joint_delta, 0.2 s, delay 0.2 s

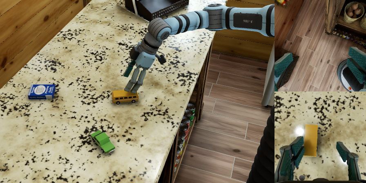R joints 7 71 88 59 -73 25, 409 -571 1025, 40 -21 -89, -44 -90 2, 78. L joints 54 5 81 16 -111 150, 572 203 1093, 39 -18 -90, -56 -83 -8, 120. Torso joints 433. Camera 1005 257 1841, -46 -60 -65, -80 61 0

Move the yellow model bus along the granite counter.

R493442487447541488500 L500501501501499500500
